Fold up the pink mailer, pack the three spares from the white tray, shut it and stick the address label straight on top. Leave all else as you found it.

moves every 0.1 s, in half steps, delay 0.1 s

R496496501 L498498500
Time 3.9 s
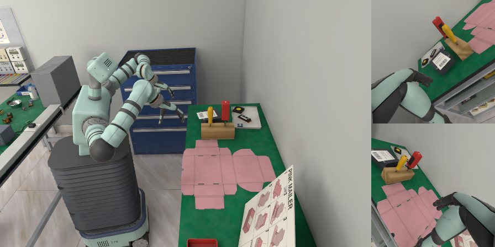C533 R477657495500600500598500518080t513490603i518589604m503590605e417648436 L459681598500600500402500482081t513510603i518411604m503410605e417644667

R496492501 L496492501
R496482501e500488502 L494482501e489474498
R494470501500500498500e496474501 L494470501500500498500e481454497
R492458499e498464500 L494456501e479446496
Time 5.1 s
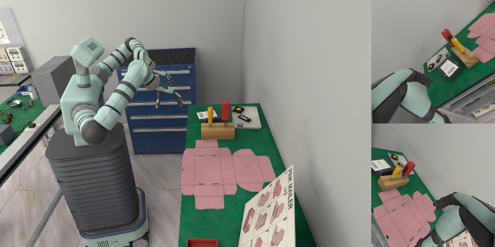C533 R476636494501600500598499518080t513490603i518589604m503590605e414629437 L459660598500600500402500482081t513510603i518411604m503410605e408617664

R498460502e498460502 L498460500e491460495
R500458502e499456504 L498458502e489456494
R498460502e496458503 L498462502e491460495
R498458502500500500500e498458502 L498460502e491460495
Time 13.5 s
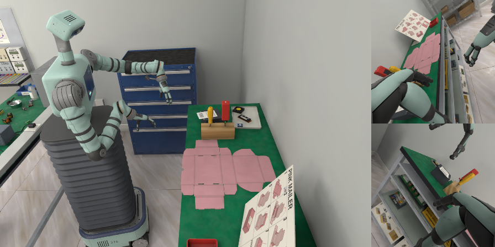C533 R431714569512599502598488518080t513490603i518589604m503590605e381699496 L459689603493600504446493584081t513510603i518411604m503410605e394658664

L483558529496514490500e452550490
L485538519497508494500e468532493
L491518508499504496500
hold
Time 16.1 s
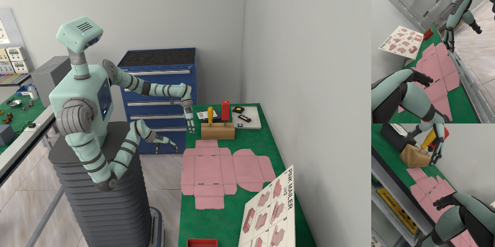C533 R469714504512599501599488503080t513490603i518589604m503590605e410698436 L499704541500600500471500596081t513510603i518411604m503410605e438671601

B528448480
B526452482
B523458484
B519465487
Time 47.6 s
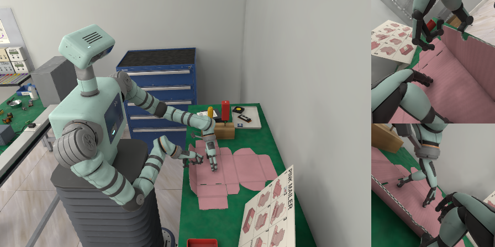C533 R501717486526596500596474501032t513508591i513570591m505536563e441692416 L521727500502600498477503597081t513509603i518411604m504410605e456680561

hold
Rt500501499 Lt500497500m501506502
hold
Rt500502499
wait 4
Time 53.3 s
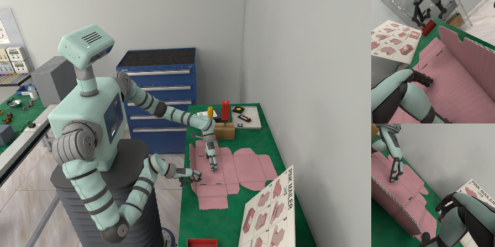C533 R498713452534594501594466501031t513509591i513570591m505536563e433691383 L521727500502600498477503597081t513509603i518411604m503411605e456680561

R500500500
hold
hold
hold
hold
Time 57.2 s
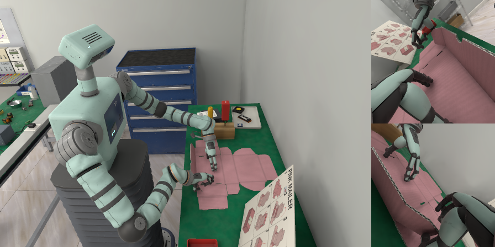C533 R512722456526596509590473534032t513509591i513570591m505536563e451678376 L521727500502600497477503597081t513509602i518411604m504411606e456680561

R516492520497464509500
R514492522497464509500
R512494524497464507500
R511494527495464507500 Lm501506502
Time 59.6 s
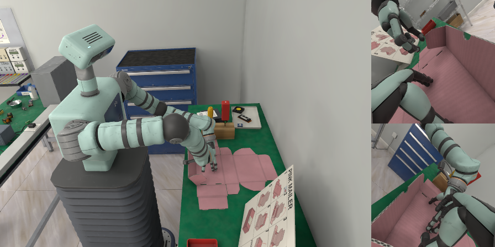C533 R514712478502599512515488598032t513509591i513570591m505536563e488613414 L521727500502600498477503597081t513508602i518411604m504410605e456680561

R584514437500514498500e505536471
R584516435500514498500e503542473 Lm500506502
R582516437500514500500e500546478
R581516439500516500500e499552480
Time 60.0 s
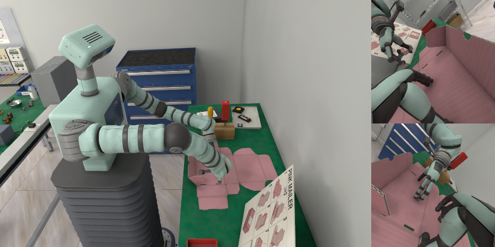C533 R533715464503599512525488596032t513509591i513570591m505536563e489619410 L521727500502600498477503597081t513508602i518411604m504410605e456680561

R567538452500514498500e494574489 Lm500506502
R547564467500508498500e486602500
R525556481500504498500e485584505
hold
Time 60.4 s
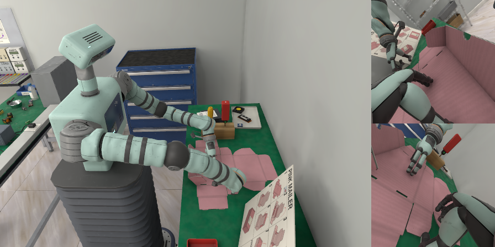C533 R545725455503599512533488594032t513509591i513570591m505536563e487635408 L521727500502600498477503597081t513508602i518411604m503410605e456680561

hold
hold
R500500500
Lm501506503
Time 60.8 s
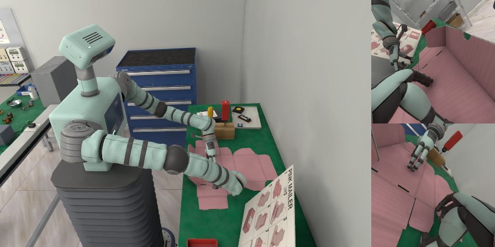C533 R545726454504599511533488594032t513509591i513570591m505536563e486639408 L521727500502600498477503597081t513508602i518411604m503410605e456680561

hold
hold
hold
hold
hold
Lm501506502
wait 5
Lm500506501
hold
hold
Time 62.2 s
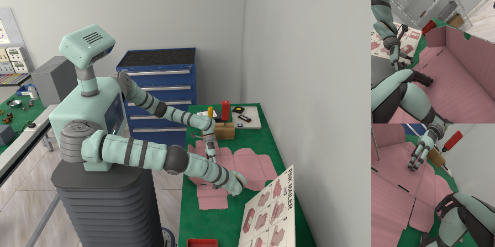C533 R545727454504599511533488594032t513509591i513570591m505536563e486639408 L521727500502600498477503597081t513508602i518411604m503410605e456680561

hold
hold
hold
Lm501507503
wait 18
R500512502
R499524504
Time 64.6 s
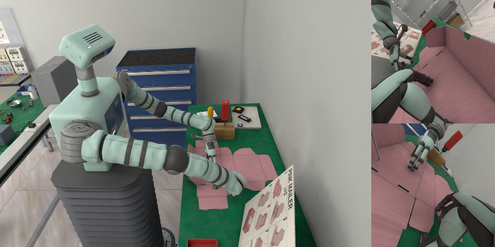C533 R546727454504599511533488594032t513509591i513570591m505536563e486639408 L521727500502600498477503597081t513508602i518411604m503410605e456680561

R499518506e491530506
R501506506e494518501
R499502508e496510503
R498502511t499500500e497508505
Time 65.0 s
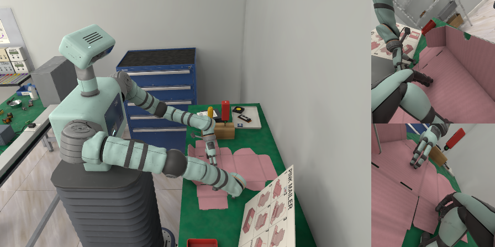C533 R545730456504599511533488594032t513509591i513570591m505536563e485645410 L521727500502600498477503597081t513508602i518411604m503410605e456680561

R500500510e497508505
R499500508
R499502506
hold
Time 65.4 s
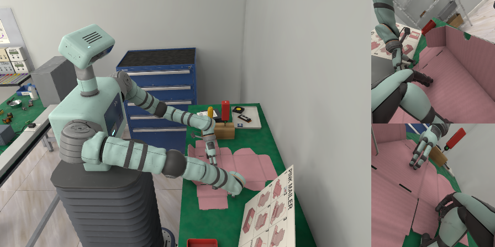C533 R545730457505599511533488594033t512508591i513570591m505536563e484646411 L521727500502600497477503597081t513508602i518411604m503411605e456680561

hold
Rt501502500
hold
hold
hold
hold
Rt501503499 Lm501506503
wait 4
Lm501505502
hold
hold
Rt501503500
hold
Lm501504501
hold
hold
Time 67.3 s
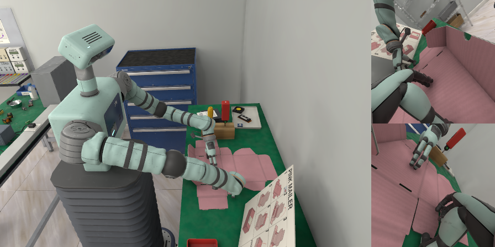C533 R545730457505599511533488594032t513509591i513570591m505536563e484646411 L521727500502600497477503597081t513508602i518411604m503411606e456680561

Lt501497501
hold
hold
hold
Lm501503502
Lt501497500
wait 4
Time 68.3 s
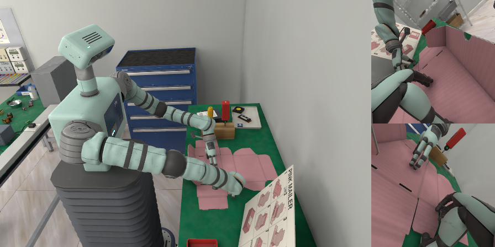C533 R545730457505599511533488594031t513509591i513570591m505536563e484646411 L521727500502600498477503597081t513508602i518411604m503411605e456680561

Rt501504499
hold
Lm501503503
hold
hold
Lm502502502
Rt501503499
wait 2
Lm501502501
R499500508
Rt500502499 Lt501498501
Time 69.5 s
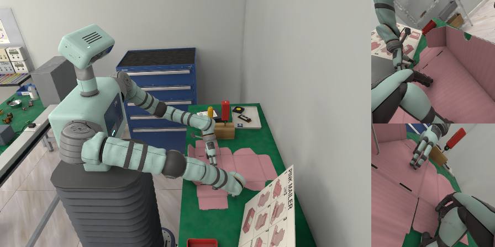C533 R545730457505599511533488594031t513509591i513570591m505536563e484646410 L521727500502600497477503597081t513507602i518411604m504411606e456680561

hold
Lm501501501
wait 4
Lm501500502
hold
Rt500502500
hold
hold
hold
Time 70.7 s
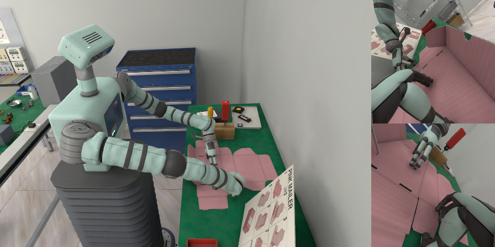C533 R545730457505599511533488594032t513509591i513570591m505536563e484646411 L521727500502600498477502597081t513507603i518411604m503411605e456680561

Lm501500501
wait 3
Lm501499502
Rt500502499
Lt502498500
Lm501499501
hold
Rt501503499
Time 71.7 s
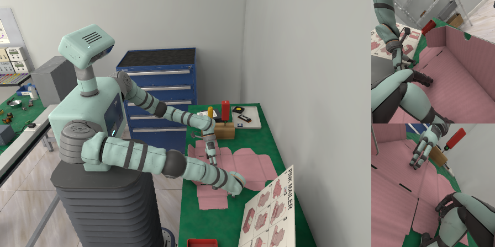C533 R545730457505599511533488594032t512509591i513570591m505536563e484646411 L521727500502600498477503597081t514507603i518411604m504410605e456680561

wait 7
R499498506
R499494506
R499490508
R499486508
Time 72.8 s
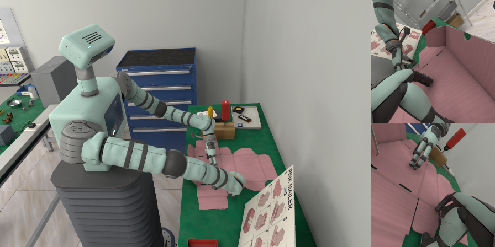C533 R545730457505599511533488594031t512509591i513570591m505536563e484645410 L521727500502600498477503597081t514507603i518411604m504410605e456680561

R499484508
R499484508
R500484510 Lm500499500
R500484512
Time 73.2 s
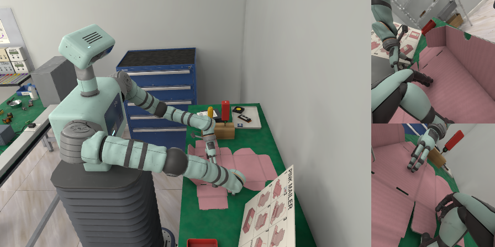C533 R545727457505599511533488594032t513509591i513570591m505536563e485642409 L521727500502600498477503597081t514507603i518411604m504410605e456680561

R498482514500502502500
R499480516500504502500
R501478518502506500500
R500478522502508500500 Lm501499502
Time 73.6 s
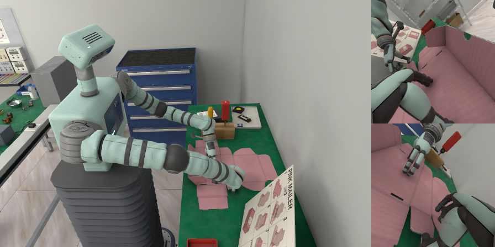C533 R546722459505599511535488593032t513509591i513570591m505536563e487636408 L521727500502600498477502597081t514507603i518411604m503410604e456679561

R500478526500510502500t501503499
R501480530500508502500
R500482536502510500500
R501486538502510500500
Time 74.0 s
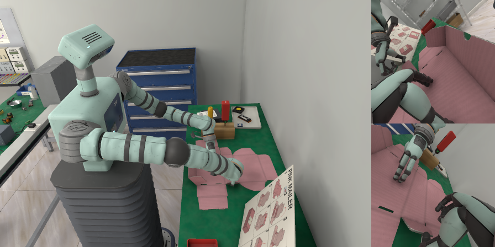C533 R546717463505599511541488591031t513509591i513570591m505536563e488632409 L521727500502600498477502597081t513507603i518411604m503410605e456679561

R501492540500510500500
R503496542500512500500
R503502542502512500500t500499500
R503508540502512500500
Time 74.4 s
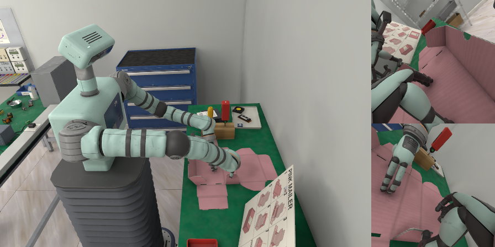C533 R546715472506599510548489587029t514512590i513570591m505536563e488628414 L521727500502600498477502597081t514506603i518411604m503410605e456679561

R502516536502510500500t499498500
R502522532500510498500
R503526528500510498500t499498500
R502530524502510500500 Lm500501502
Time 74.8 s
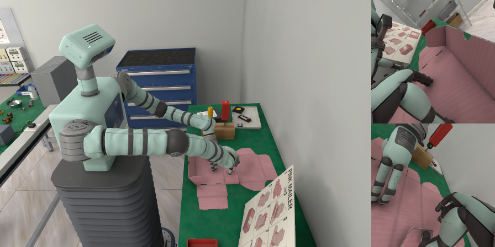C533 R547719480507599510555488583030t513510591i513570591m505536563e487632422 L521727500502600498477502597081t514506603i518411604m504410605e456679561

R502532522502510500500t500498500
R501524516500510498500
R501476508t500499500e508478497
R499432496 Lt501499500
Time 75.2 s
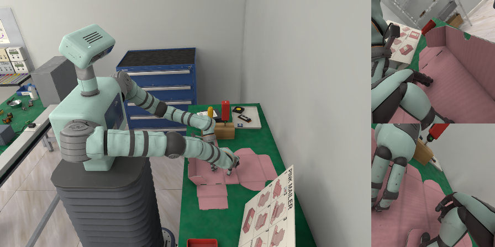C533 R547722484508599509560488579032t513508591i513570591m505536563e485637427 L521727501502600498477503597081t514506603i518411604m504410605e456679561

R487432470500492500500
R470456442500484502500
R460480424500478502500
R454498412500474502500t500501500 Lm500502501
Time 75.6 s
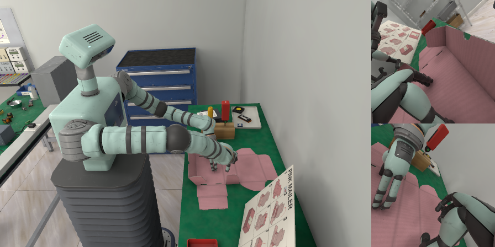C533 R543712476508599510554488583032t513508591i513570591m505536563e488625416 L521727501502600498477503597081t514506602i518411604m504410605e456679561

R454508409500472502500
R454510409500472502500
R454510411500474502500
R452510411500474502500
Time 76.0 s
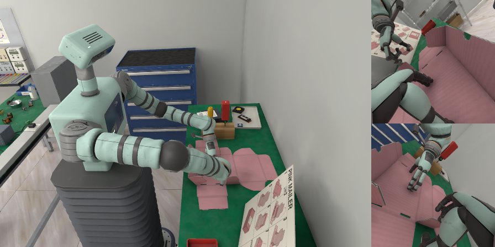C533 R531714455505599511535488593031t513509591i513570591m505536563e486624389 L521727500502600498477503597081t514507602i518411604m504410605e456680561

R454512409500474502500
R457518414500474502500
R467546439500480502500
R482568465500490502500
